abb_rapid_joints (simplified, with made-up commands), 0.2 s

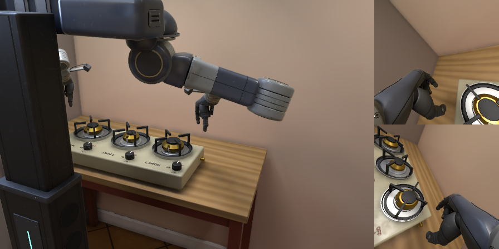R joints 74 74 -100 106 74 -48 -4, 461 -225 210, 1 0 -100, 79 62 0, 40, tips 15 9 124, 15 85 126, 6 43 74, -10 40 66, -21 39 60. L joints 83 82 -104 112 40 -70 81, 441 399 221, 0 0 -100, -77 -64 0, 31, tips 15 -15 125, 15 -78 125, 6 -44 74, -10 -41 66, -22 -39 59. Torso joints 695. Base. Camera -564 -544 637, 87 32 -37, 36 -93 3
T_ROB_R: MoveAbsJ [73.6,74.3,-100.3,106.4,73.9,-47.7,-3.9], v10, fine, tool0;
T_ROB_R: g_MoveTo 39.8;
T_ROB_R: Set_thumb [15.2,9.3,124.4];
T_ROB_R: Set_index [15.2,85.0,125.8];
T_ROB_R: Set_middle [6.0,43.3,74.2];
T_ROB_R: Set_ring [-10.0,40.2,66.0];
T_ROB_R: Set_little [-21.0,39.3,59.7];
T_ROB_L: MoveAbsJ [82.9,81.6,-104.4,111.7,39.6,-70.2,80.8], v10, fine, tool0;
T_ROB_L: g_MoveTo 31.0;
T_ROB_L: Set_thumb [15.2,-15.1,124.5];
T_ROB_L: Set_index [15.5,-78.4,125.5];
T_ROB_L: Set_middle [6.5,-43.9,74.1];
T_ROB_L: Set_ring [-9.7,-40.5,65.7];
T_ROB_L: Set_little [-21.7,-39.3,59.0];
Set_torso [695.1];
Set_base [0.0,0.0,0.0];

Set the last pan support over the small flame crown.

T_ROB_R: MoveAbsJ [77.9,74.9,-97.7,100.7,82.9,-49.2,-15.9], v300, fine, tool0;
T_ROB_R: g_MoveTo 39.7;
T_ROB_R: Set_thumb [15.3,9.5,124.4];
T_ROB_R: Set_index [15.2,84.8,125.8];
T_ROB_R: Set_middle [5.7,43.5,73.8];
T_ROB_R: Set_ring [-10.0,40.2,65.4];
T_ROB_R: Set_little [-21.5,39.2,59.1];
T_ROB_L: g_MoveTo 31.4;
T_ROB_L: Set_thumb [15.3,-15.1,124.5];
T_ROB_L: Set_index [15.5,-78.6,125.5];
T_ROB_L: Set_middle [6.5,-43.9,74.2];
T_ROB_L: Set_ring [-9.7,-40.4,65.7];
T_ROB_L: Set_little [-21.2,-40.2,58.2];
